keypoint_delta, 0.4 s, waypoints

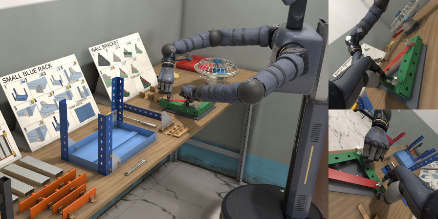R 63 771 1970, 0 100 -4, -6 -4 -100, 21, tips 15 22 125, 15 72 125, 6 43 74, -10 40 66, -21 39 60. L 148 782 1921, -29 86 42, 15 48 -87, 0, tips 8 -52 119, 19 -41 121, 6 -46 62, -10 -44 55, -22 -43 49. Base. Camera 1638, 2 39 92, 100 -5 0

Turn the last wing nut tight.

R503494498500501499500501499t500500500i499501500m500500500r500500501l500501499 L497511498501500499501500499t504510505i501493502m500502504r500502504l501502503 B500500500
